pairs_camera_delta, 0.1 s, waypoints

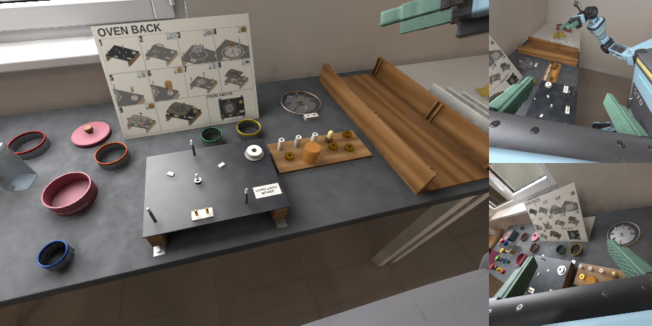R 267 -242 402, -71 -10 70, 70 -27 66, 110. L -295 -133 204, 92 4 40, 25 73 -64, 110. Base. Head -14 49. Camera 1285, 0 -66 -75

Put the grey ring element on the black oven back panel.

R: position x=-19 y=+2 z=+44 rotation rx=-0.4 ry=+0.2 rz=+0.4 | L: position x=+1 y=+1 z=+0 rotation rx=+0.1 ry=+0.4 rz=+0.4 | base forward=+0 left=+0 turn_left=+0.0 | head pan=-0.3 tilt=-0.2
